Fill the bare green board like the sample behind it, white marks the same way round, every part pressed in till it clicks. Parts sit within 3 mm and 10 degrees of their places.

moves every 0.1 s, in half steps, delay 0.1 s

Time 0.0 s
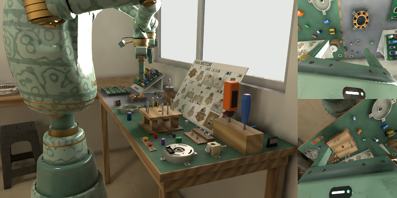C514 R492546526501600500496500600110e499468457 L502538618500600499496501600110e442448638

hold
L499498502
L492498512500496500500
L485500526500488500500e475514515
R498498499 L476504542502482501500e460526523
L465510550502476501500e451538528
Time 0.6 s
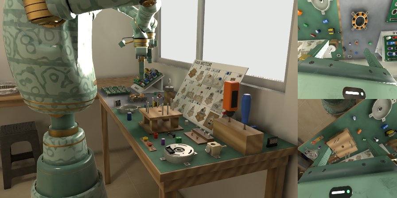C514 R493546526500600500496500600110e499468457 L500538622500600499490501600110e437451641

L458518551499472502500e441552532
L454530547498470504500e439568531
L453544533497470505500e443584526
L462558511495472506500e458604520
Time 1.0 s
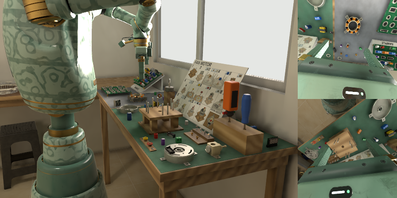C514 R492546526500600500496500600110e499468457 L491544633499600498469501595110e424466648

L476568486492476507500e474618512
L491570463492484507500e494624499
L511568439495492506500e517624488
L533556420498498504500e542618476
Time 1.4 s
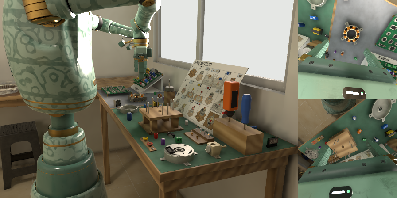C514 R492545526501600500496500600110e499468457 L487558629494599492455505589110e422492648

L547544409499504502500e558604465
L558528406504510497500e570584460
L561512407507512494500
L560500415508512493500
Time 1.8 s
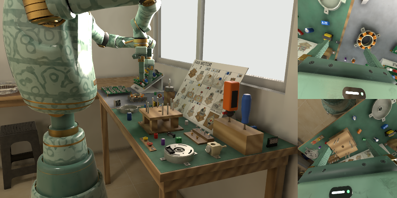C514 R492546526501600500496500600110e499468457 L498567609494600493459503591110e437511639

L554492428507512490500
L542490444506510492500
L528490460505506494500
L515494478
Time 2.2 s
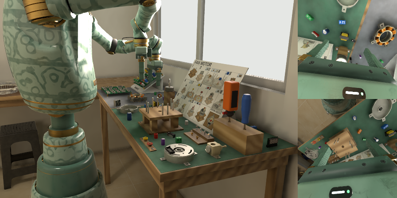C514 R492546525501600500496500600110e499468457 L509566595499600499466500594110e448517632

L505496494501502498500
hold
L497500501
hold
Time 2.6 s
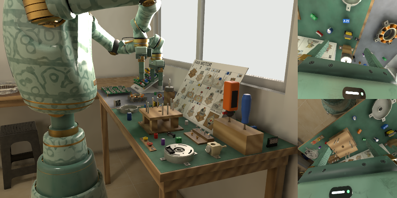C514 R492546526500600500496500600110e499468457 L510565593500600500467500595110e449517631

L498498499
hold
R498498499e501502498 Le503502504
Re503506499 L500498500e506504507
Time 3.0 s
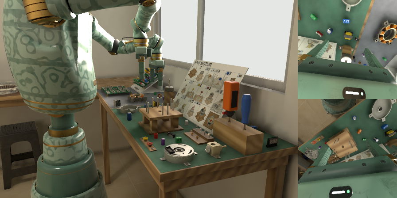C514 R492546525500600500496500600110e499468457 L510565593500600500467500595110e449517631

R500498500e504508497 Le507508510
R500496500e504508497 Le507510510
Re504512497 Le508512511
Re505514498 Le508514511
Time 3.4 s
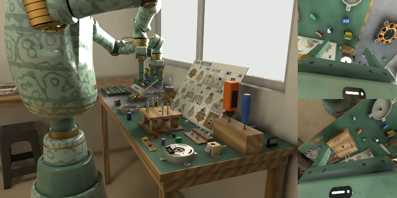C514 R492545525500600500496500600110e499469457 L510565593500600500467500595110e450519633

Re506514496 Le510516511
Re506516496 Le512516512
Re506518496 Le512516512
Re505516498 Le512514512
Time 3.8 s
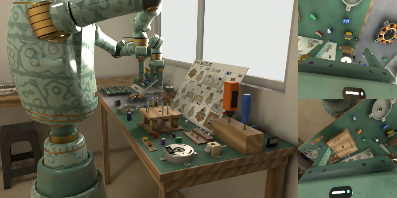C514 R492545525501600500496500600110e501474456 L510565593500600500467500595110e453523636

Re505516498 Le513514510
Re505518498 Le513514510
Re505518498 L500498500e513514510
Re505520498 Le513516510
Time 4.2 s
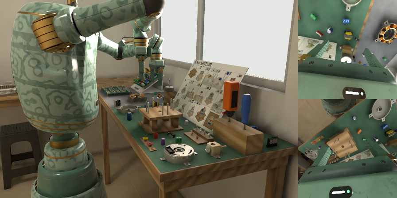C514 R492545525500600500496500600110e502477455 L510565593500600500468500595110e456526638

Re507520499 Le514516509
R500500500e507520499 Le514516509
Re504518500 L500500500500498500500e512514508
Re504514500 Le511512505
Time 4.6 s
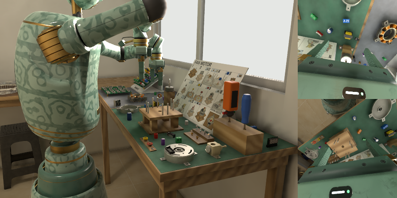C514 R492545526501600500496500600110e504482455 L510565593500600500468500595110e459530640

Re504512500 Le509508504
hold
R500502500e502506501 L498502499e504506502
Re502506501
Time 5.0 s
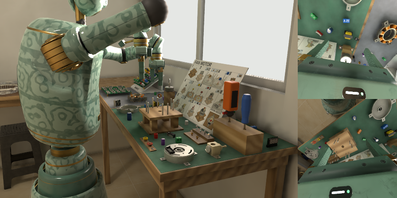C514 R492545526501600500496500600110e504483455 L510565593500600500467500594110e460531641

hold
hold
hold
L500500500
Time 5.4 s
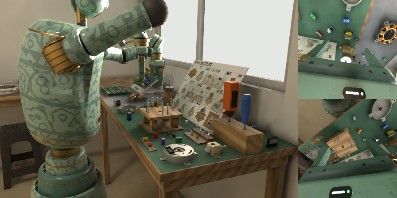C514 R492545526501600500496500600110e504484455 L510565593500600500467500594110e460531641

hold
R510508498500504500460 L500506500500500500460
R531522495500510500460 L498520499500500500460
R557536491500516500460 L497534501499500502460
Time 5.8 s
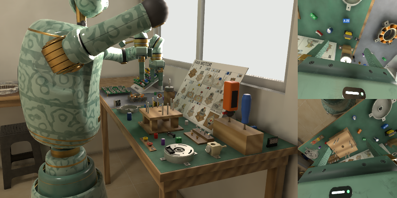C514 R494547525501600500498500600092e505485454 L510566593500600500467500594092e460532641

R575548491500522500460 L498544504499500502481
R584556491500526500463 L498554504
R587558490500528500500 L496564503
R587556488501526498500 L497564501
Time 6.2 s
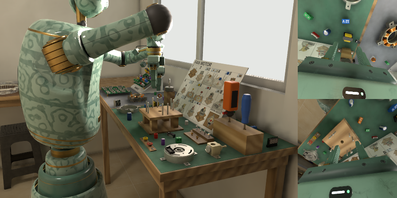C514 R511558523500600500515500599033e508493452 L510577594499600500467500594058e457538641

R587556488501526498500 L497552501e486534493
R585560489501526498500 L497532501
R581564492500526500500 L497514501
R574564493501522498500
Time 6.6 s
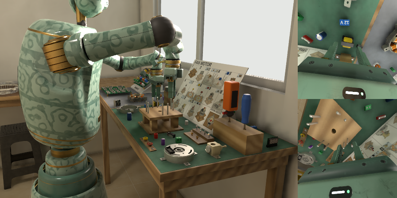C514 R528569521498600500535501594034e510501454 L509587594499600500467500594058e455543640

R583592488500516491500
R508506502502498501500
R512506499500500500500 B500500500
hold
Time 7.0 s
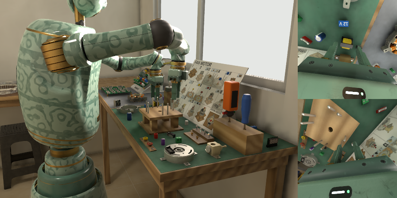C514 R530569521493600498540504592033e510501455 L509587594499600500467500594058e454543640

hold
hold
R503502499
R502502501
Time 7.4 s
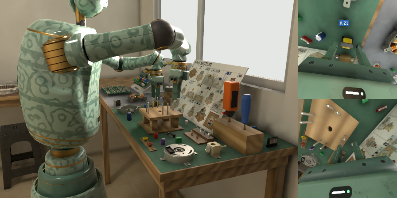C514 R530569521494600498540504592033e510501455 L509587594500600500467500594058e454543640

R500500500
R500498500
R502494501502500496500
R509480500503500493500
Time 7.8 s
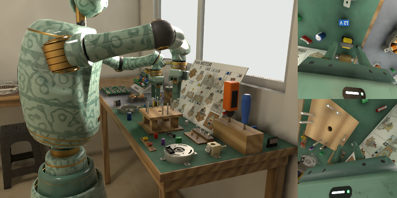C514 R530569521495600498540504592033e510501455 L509587594499600500467500594058e454543640

R523472498505502489500
R543490494502508492500
R554518492500510496500
R541546497501506498500
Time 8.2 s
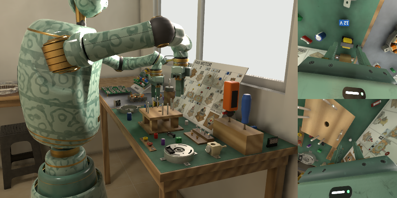C514 R538566520501600500544499590033e509501455 L509587594499600500467500594058e454543640

R521564499500504500500
R505570498500502500500
R500564500
R500550500
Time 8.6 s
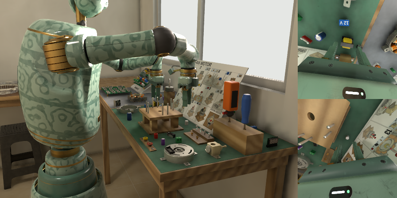C514 R542580520500600500546499589033e511510456 L509587594499600500467500594058e454543640

R500534500
R498516499
hold
hold
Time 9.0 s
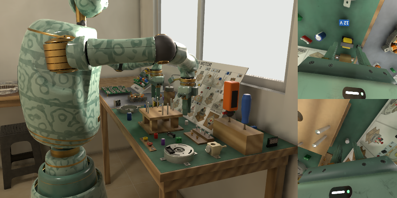C514 R542587520501600501546499589033e511512457 L509587594499600500467500594058e454543640

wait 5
R497498501
hold
hold
hold
R501500498 L500498500
L503498499
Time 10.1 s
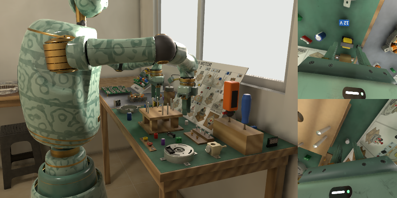C514 R542586520501600501546499589033e511512457 L509587594499600500467500594058e454543640

R499500497
hold
hold
hold
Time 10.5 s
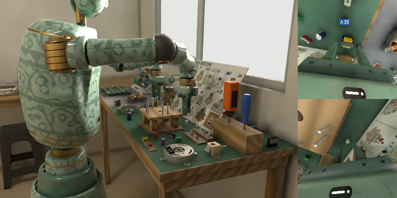C514 R542586519501600501546499589033e511512456 L509587594499600500467500594058e455543640

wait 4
L498498499
hold
L497498501
hold
L498498499
hold
R500504500 L498504499
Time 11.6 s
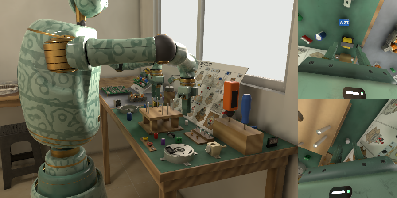C514 R542586519501600501546499589033e511512456 L509586594499600500467500594058e454543640

R499528502 L498524499501500498500
R498550504499502502500 L497544501
R499546502 L497540501
R500528500 L498524499
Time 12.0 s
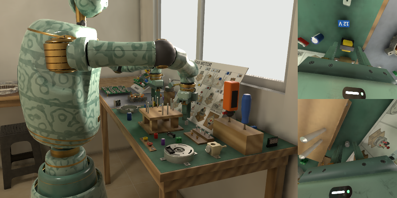C514 R542595520500600500546500589033e511518459 L509594594500600500466500594058e453546639

L498510499
hold
hold
R500500500
R500500500500500500467 L500498500500498500460
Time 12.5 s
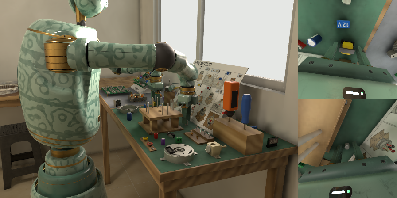C514 R542596520500600500546500589033e511519459 L509595594500600500466500594058e452547639

L500498500500498500460
L500500500500500500460
L498500499500500500490
R498494499 L499496497500500500490
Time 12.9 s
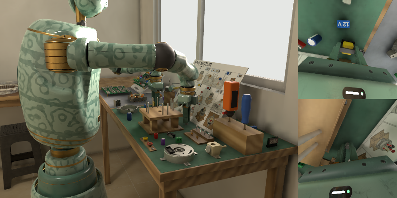C514 R542596520500600500546500589013e511519459 L509595594500600500466500594041e452547639

R496472494 L502474492500500500490
R493446486 L506450483
R488424474 L512440459
R485412466 L522444435
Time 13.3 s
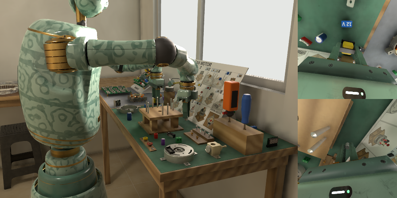C514 R541588518500600500546500589013e511514456 L510588591500600500466500594041e455545639

R482408463 L528456421
R480412462 L531470415e577500448
R484430468 L531478411e574504442
R488452479 L528484412
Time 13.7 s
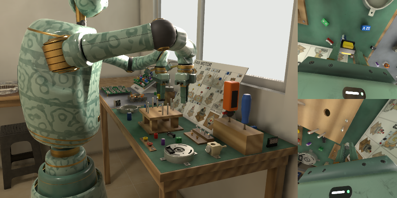C514 R537568510500600501546499589013e509499444 L517579571500600500466499594041e475543627

R494476489 L524490430
L518492453
L507494477
hold
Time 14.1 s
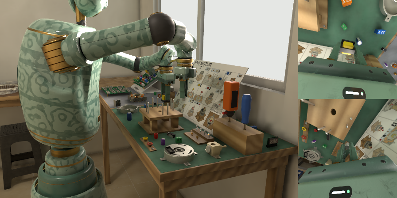C514 R537565508500600500546500589013e508497443 L521578560499600500466499594041e484542619

hold
hold
B500501503
B499506510
B499513521
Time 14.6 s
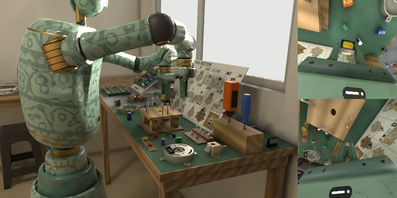C514 R537565509500600500546500589013e509497445 L520578561500600500465500594041e482542621

L498498504 B498520532
R498498504498500499500 B498526543
B497531552
B496535560
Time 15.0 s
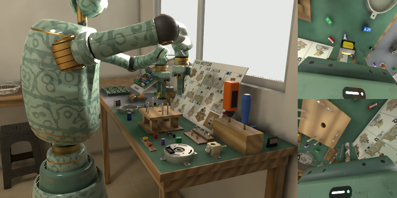C514 R535565533500600500536500593013e515497469 L513578583500600500455500589041e466542640

B495539566
B494543572
B494545576
B494546577
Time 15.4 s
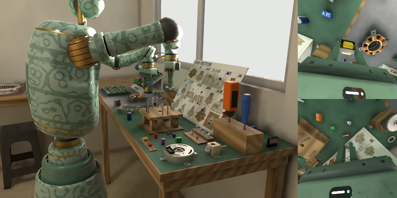C514 R523565577500600500516500599013e517497512 L492578621500600500438500578041e433542668

B494546577
B494546576
B494544574
B494541569
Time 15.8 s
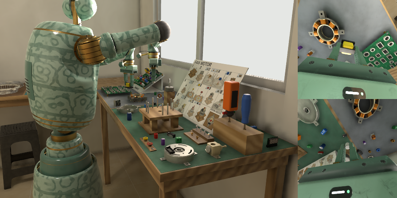C514 R500565622500600500492500600013e509497557 L459578658500600500421500561041e391542690

B495537563
B497533555
B498527546
B498522536
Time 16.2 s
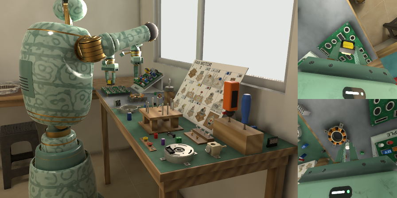C514 R474565653500600500474500597013e497497589 L427578681500600500411500546041e357542699

B498516526
B499509515
hold
hold
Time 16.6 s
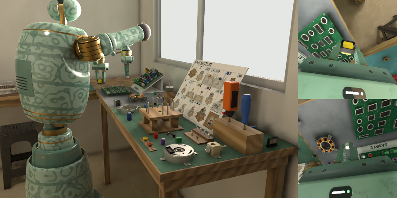C514 R463565663500600500467500595013e492497598 L415578687500600500408500540041e347542701

hold
hold
hold
hold
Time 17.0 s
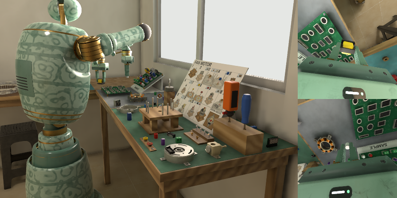C514 R464565663500600500468500595013e492497597 L415578687500600500408500540041e347542701

hold
R482510496 L515500516500512500500
R461520493 L530500534500526500500
R449530491 L543502549500536500500
